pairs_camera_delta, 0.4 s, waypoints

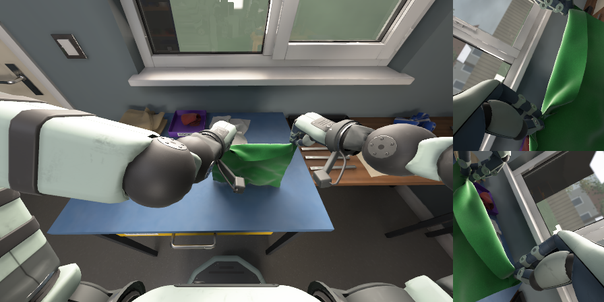R 179 -30 397, 0 28 96, -43 -86 25, 0, tips 12 31 104, 19 39 104, 4 38 105, -11 38 102. L -1 -15 415, 0 28 96, -43 86 -26, 0, tips 11 -29 105, 18 -42 105, 3 -43 106, -10 -38 102. Base. Head 0 49. Camera 1328, 0 -66 -75

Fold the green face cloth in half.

R: position x=+0 y=-4 z=+38 rotation rx=-2.8 ry=+0.0 rz=+0.1 grip=+1 thumb thumb_x=+3 thumb_y=+21 thumb_z=-9 index index_x=-3 index_y=-11 index_z=-5 middle middle_x=+0 middle_y=-6 middle_z=-3 ring ring_x=+0 ring_y=+0 ring_z=+0 | L: position x=+0 y=-4 z=+38 rotation rx=-2.6 ry=+0.2 rz=-0.2 grip=-1 thumb thumb_x=+4 thumb_y=-24 thumb_z=-10 index index_x=-2 index_y=+14 index_z=-6 middle middle_x=+2 middle_y=+8 middle_z=-4 ring ring_x=+0 ring_y=+0 ring_z=+0 | base forward=+0 left=+0 turn_left=+0.0 | head pan=+0.9 tilt=+0.3
